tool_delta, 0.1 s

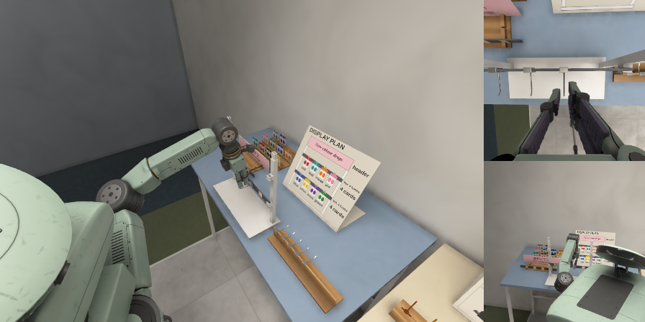R -39 570 636, 15 98 13, 48 4 -87, 14. Base. Camera 747, -4 60 80, 100 7 0

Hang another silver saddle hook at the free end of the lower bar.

R494511490499499512500 B500500500
